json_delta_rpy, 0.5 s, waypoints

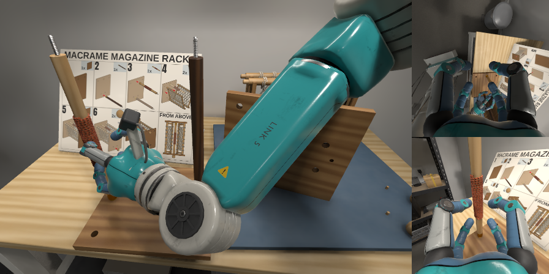R 464 59 170, 83 54 -10, 31 -61 -72, 43, tips 0 -29 123, 27 0 123, 0 28 123, -27 0 123. L 437 356 344, 24 -2 -97, 84 52 19, 46, tips 0 29 123, 30 0 123, 0 -30 123, -30 0 123. Base. Head -16 34. Camera 161 -24 382, 80 -23 -56, -28 -96 0

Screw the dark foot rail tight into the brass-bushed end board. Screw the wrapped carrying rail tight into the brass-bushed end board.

{"right": {"position": {"x": -22.3, "y": -39.4, "z": 98.8}, "rotation": {"roll": -13.2, "pitch": 26.0, "yaw": -11.5}, "grip": 0.36, "thumb": {"thumb_x": 0.0, "thumb_y": -0.5, "thumb_z": 0.1}, "index": {"index_x": 2.5, "index_y": 0.0, "index_z": 0.5}, "middle": {"middle_x": 0.0, "middle_y": 2.4, "middle_z": 0.5}, "ring": {"ring_x": -2.8, "ring_y": 0.0, "ring_z": 0.4}}, "left": {"position": {"x": 36.5, "y": -123.6, "z": 25.2}, "rotation": {"roll": -10.3, "pitch": 13.0, "yaw": 26.7}, "thumb": {"thumb_x": 0.0, "thumb_y": -0.1, "thumb_z": 0.0}, "index": {"index_x": 0.3, "index_y": 0.0, "index_z": 0.1}, "middle": {"middle_x": 0.0, "middle_y": -0.4, "middle_z": -0.5}, "ring": {"ring_x": 0.2, "ring_y": 0.0, "ring_z": -0.2}}, "base": {"forward": -0.3, "left": 0.0, "turn_left": 0.0}}
